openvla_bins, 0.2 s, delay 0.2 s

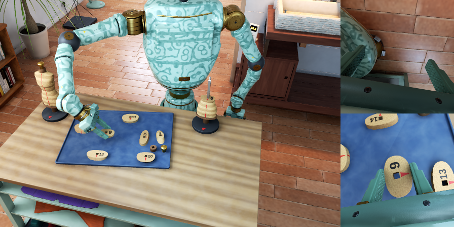R -279 81 1380, 65 60 48, -3 65 -76, 45. L 415 67 2079, 0 76 65, 93 25 -29, 110. Base. Camera 1862, 0 -76 -65

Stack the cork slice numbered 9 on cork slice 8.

167 104 119 128 136 135 93 128 128 128 128 128 128 255 128 128 128
